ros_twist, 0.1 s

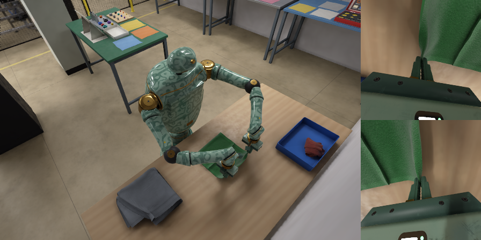R 570 -108 873, 4 -1 -100, 100 4 4, 5. L 564 128 871, 3 1 -100, -100 -1 -3, 4. Base. Camera 838 -603 1975, -53 40 -75, 66 75 -6

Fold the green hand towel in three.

right_twist: {linear: {x: -0.110, y: -0.005, z: 0.108}, angular: {x: 0.00, y: -0.18, z: 0.00}}
right_gripper: {position: 0.007}
left_twist: {linear: {x: -0.110, y: -0.001, z: 0.111}, angular: {x: 0.00, y: -0.20, z: 0.00}}
left_gripper: {position: 0.000}
cmd_vel: {linear: {x: 0.000, y: 0.000}, angular: {z: 0.00}}
